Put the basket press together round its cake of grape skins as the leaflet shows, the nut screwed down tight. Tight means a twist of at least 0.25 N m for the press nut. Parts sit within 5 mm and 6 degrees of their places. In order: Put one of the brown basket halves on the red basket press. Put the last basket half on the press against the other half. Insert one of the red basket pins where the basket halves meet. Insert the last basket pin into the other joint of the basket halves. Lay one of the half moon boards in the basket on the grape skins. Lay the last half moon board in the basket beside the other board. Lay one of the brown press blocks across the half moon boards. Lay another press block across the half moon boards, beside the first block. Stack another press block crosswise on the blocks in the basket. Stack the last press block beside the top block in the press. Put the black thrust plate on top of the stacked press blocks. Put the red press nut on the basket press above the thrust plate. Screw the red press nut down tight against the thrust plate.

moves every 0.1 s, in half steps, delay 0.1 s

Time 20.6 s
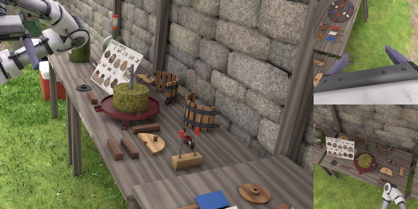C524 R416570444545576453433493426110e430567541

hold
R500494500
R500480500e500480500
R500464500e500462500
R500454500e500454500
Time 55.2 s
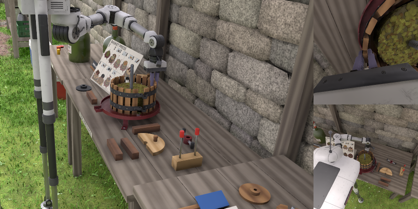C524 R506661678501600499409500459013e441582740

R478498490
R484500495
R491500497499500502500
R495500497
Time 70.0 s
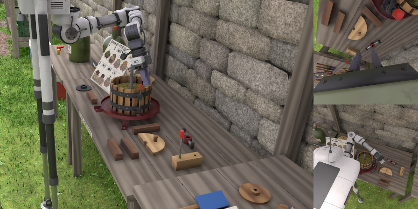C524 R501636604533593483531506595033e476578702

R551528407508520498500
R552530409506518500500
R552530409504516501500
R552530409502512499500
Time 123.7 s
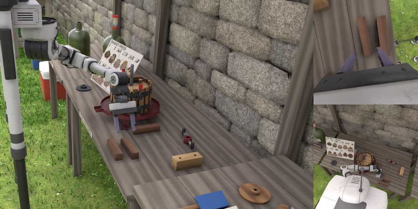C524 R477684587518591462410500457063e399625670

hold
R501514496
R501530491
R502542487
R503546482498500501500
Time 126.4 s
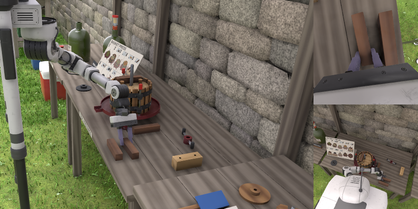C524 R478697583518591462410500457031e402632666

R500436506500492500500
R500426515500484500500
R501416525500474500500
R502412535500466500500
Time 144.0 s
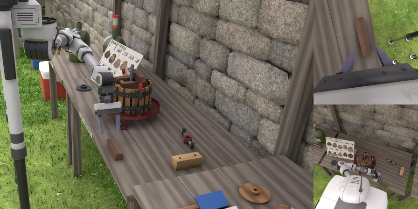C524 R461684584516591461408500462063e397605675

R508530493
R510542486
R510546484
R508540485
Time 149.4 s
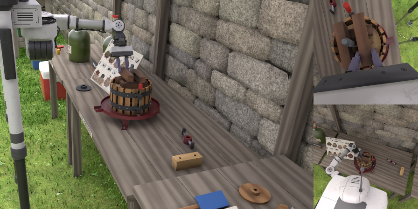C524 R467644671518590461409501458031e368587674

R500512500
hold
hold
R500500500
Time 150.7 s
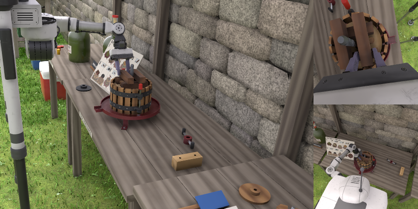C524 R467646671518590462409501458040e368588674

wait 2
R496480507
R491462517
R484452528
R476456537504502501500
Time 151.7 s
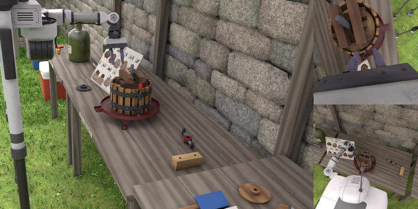C524 R455637688517595475408506461040e360581671

R457526559540506500500
R462528554538504501500
R463530549538504501500
R463530549540504502507
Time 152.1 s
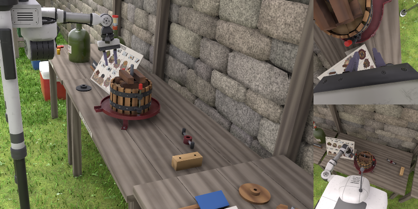C524 R446643700516599502407516468040e352578667

R463532549540504502500
R460536552537506503519
R449548560531508505500
R441558566525510507509
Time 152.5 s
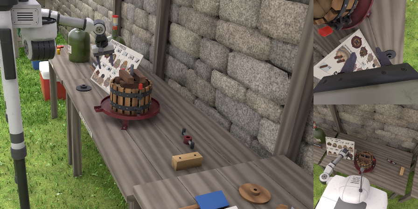C524 R437651711514595528405520478059e345578664

R436564566512514511500
R434564564500514515500
R434564564495512516500
R432564565495512516500
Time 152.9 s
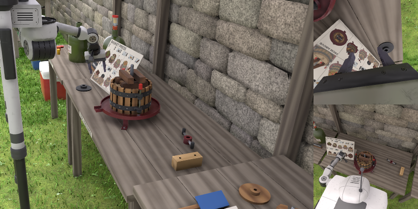C524 R423665725508595530401512488068e343584663

R431562567500512515500
R431560569508510512500
R435556566511508509500
R441554560513506509500
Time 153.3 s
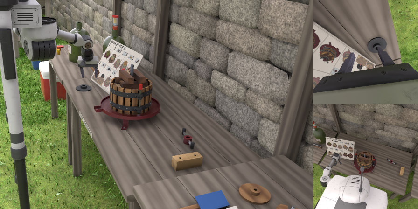C524 R408677740501595532400503496068e344590664

R454542548510504505500
R470528532507502502500
R482516518
R490510509
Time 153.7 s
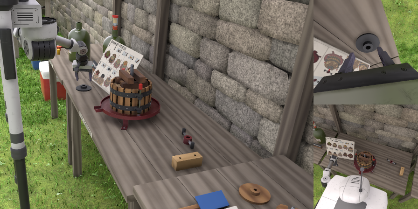C524 R401684747500593537400500498068e344595664

R494506508
R494506506
R497504503
hold
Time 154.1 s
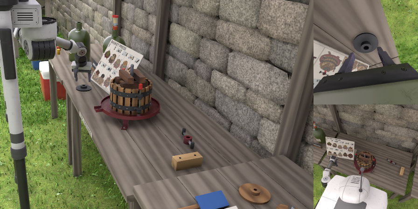C524 R400685748500593537400500498068e344596664

hold
hold
R501520510
R501540518
R503552522
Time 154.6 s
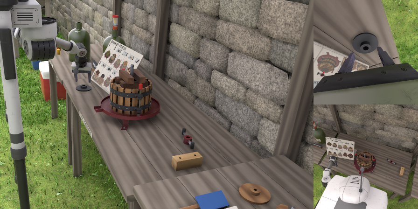C524 R400689750500593537400500498068e346599665

R502548520
R500536515
R499522509
hold
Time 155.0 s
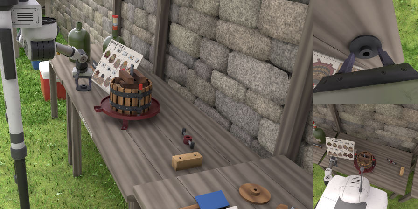C524 R400697754500593537400500498068e350604667

R501502502
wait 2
R500502500500500500460
R500502500500500500460
R500502500500500500460
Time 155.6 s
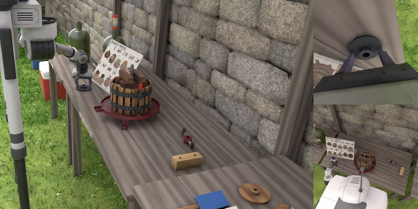C524 R400697754499593538400500498068e350604667

hold
hold
R502502499499502498460
R502502499500500500460
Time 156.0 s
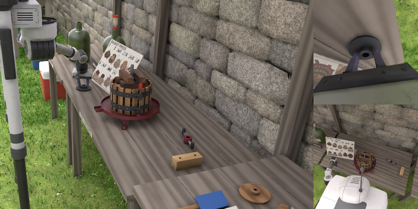C524 R400697754499593537400500498039e350604667

hold
hold
hold
R502482499
R504460499
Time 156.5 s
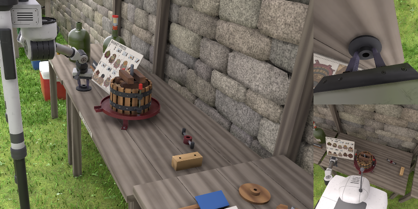C524 R400697753499593537400500498039e350603667

R508438493500504500500
R518426478500506500500
R533420463500510500500e476452491
R547422450499514498500
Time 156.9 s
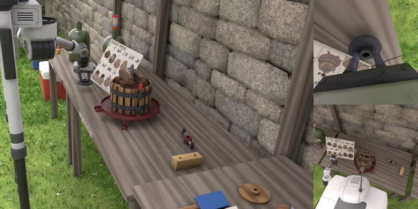C524 R403685750500593537400500501039e348597666

R555426439499518498500
R558428436500520500500
R561432433500522500500
R561436433500524500500
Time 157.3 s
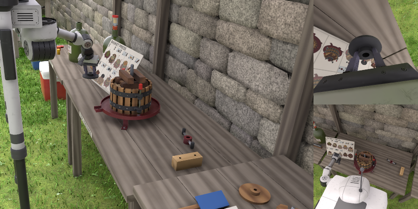C524 R416668736506593536401500516039e344584664

R562438431500524500500
R562438431500526500500
R564438430500526500500
R562440431499526498500
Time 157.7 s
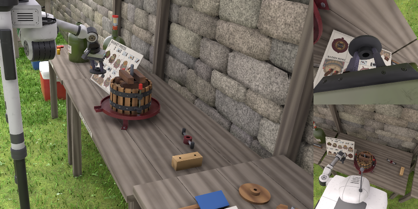C524 R428657723511593535405500532039e344577663

R564440430499524498500
R562440431500524500500e515472502
R562438431500522500500
R562440431500520500500
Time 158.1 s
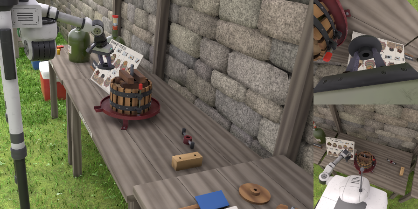C524 R443643707518593532413500549039e347568662

R562440431500518500500
R560438431500516500500e530488510
R560440431e532502515
R560444431499504498500
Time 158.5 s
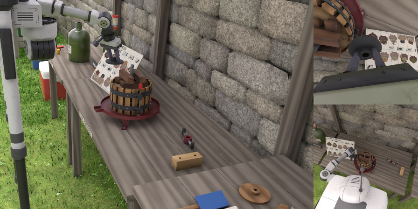C524 R456631692521593529419500558039e354565664

R562448431e551494518
R563452426e561506523
R563466426
R560478431
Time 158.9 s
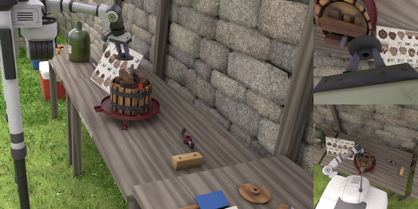C524 R470622676522593529419501559039e366564668

R548492445
R534502462
R519508480
R509506489
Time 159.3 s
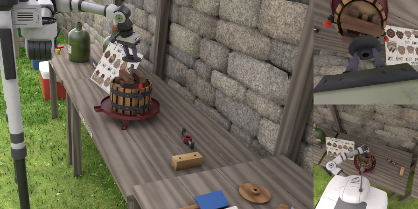C524 R478622668522593529419501559039e376562670

hold
R501498498
hold
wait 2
R499508498502500501500
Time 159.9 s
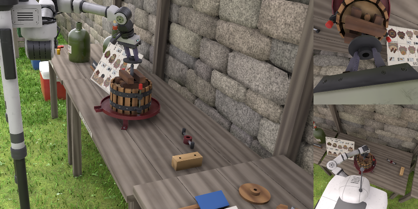C524 R478623667522593529419501559039e377562670

R499518496
R501520496
R499516498
R500514500
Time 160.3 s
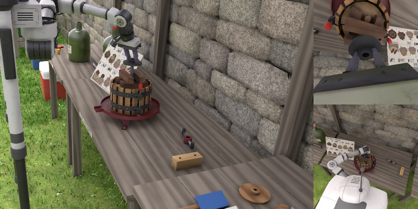C524 R478626667522593530419500559039e378563670

R498514501
R498518501
R499522498
R501524498
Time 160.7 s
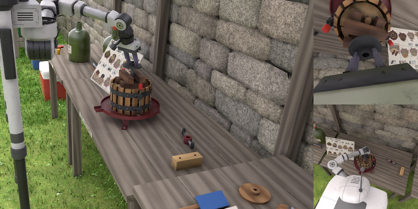C524 R478631667521593530419500559039e378565671

R500526500
R498524501
R499522498
R499516498
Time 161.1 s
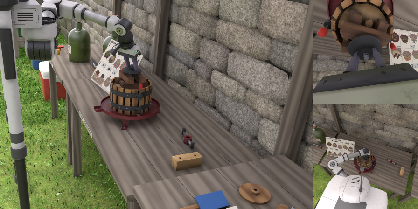C524 R478637667521593530419500559039e379568672

R499508498
R498502501
hold
hold
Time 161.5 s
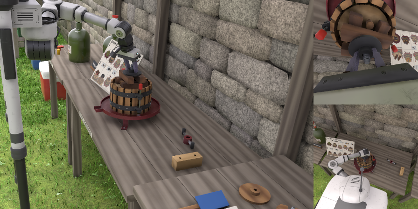C524 R478638667522593530419500559039e379568672

R500502500500500500515
hold
hold
hold
hold
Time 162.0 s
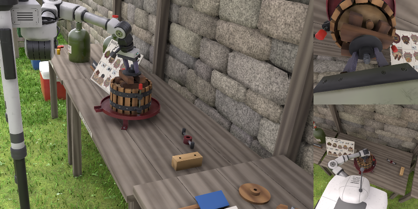C524 R478638667522593530419500559054e379568672

hold
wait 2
R494482495
R490464488
R492452481
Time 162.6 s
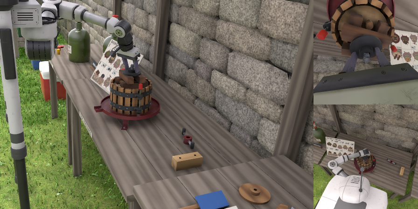C524 R478636666522593530419500559054e379568672

R498450473
R518462455498498501500e532496501
R541478437496494501500e567522513
R562502429494490500500e591524512
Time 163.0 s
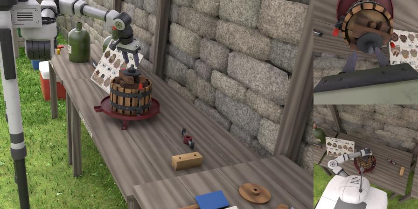C524 R481627656521593529418501557054e384565672

R570522428491486497500e599518503
R573536430487482491500e594522498
R574542433482480489503e584536499
R575548437480480483500
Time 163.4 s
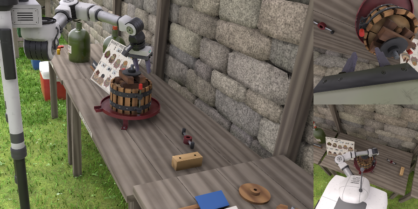C524 R496633641522595523412509546054e404571672

R574552440481480479508
R571556445481478479500
R571558447481476481505
R570562449484474488500
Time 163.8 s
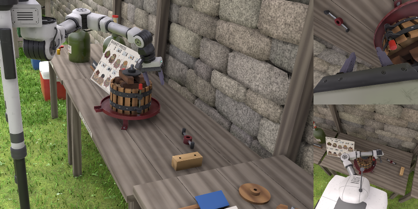C524 R512645629533593515408528529067e417582671

R567566452484474496500
R562566456483474507500
R558566457486474515500
R552564459488476522500
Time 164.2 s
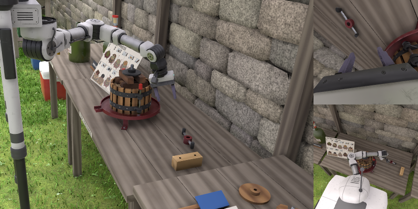C524 R525659620526596510404526507067e435592664

R551560461487478525500
R552560459487480525500
R555562456489480524500
R561562454491482519500
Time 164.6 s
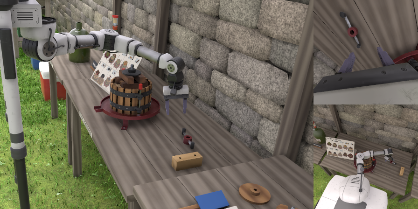C524 R536672611507600504401507490067e452600649

R562558456493484512500
R552546465495490506500
R539534476497494503500
R525520486
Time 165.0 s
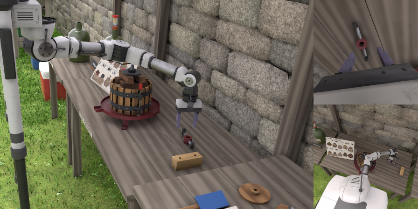C524 R547683603499600500402499481067e464607634

R516512491
hold
R502502499
R500500500
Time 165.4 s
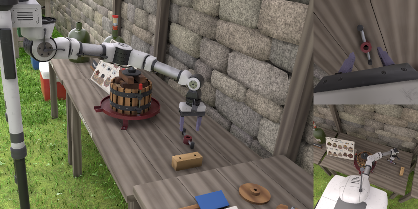C524 R549684602500600500402499481067e465608631

hold
R500504500
R498522501500498500500
R496544501
R496556501500498500500
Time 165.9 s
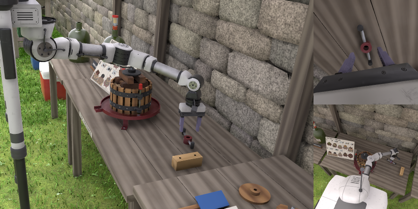C524 R549687602500600500402499480067e465610630

R499556502
R499542502
R500526500
R500512500
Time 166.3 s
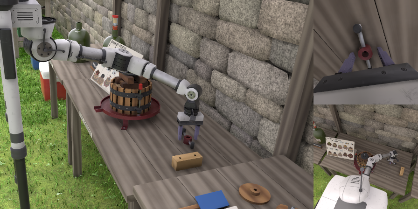C524 R549697602500600500402500480067e465615628

hold
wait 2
R500500500500500500460
R500500500500500500460
R500500500500500500460
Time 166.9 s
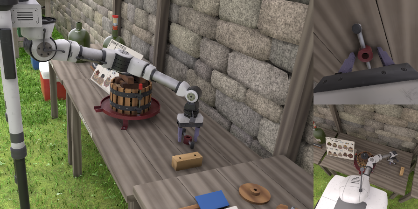C524 R549698602500600500402500480061e465615628

R500500500500500500460
R500500500500500500460
R500500500500500500490
R500500500500500500490
R500500500500500500490
hold
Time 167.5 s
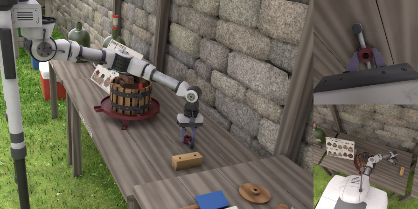C524 R549698602500600500402500480040e465615628

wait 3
R500480500
R499456502
R491434511e487474533
R477424522500498500500
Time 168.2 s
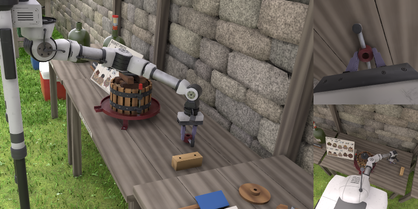C524 R548693603500600500402500480040e464611632

R462416535500496500500
R451412546500492500500
R445414552500486500500
R441418554500482500500
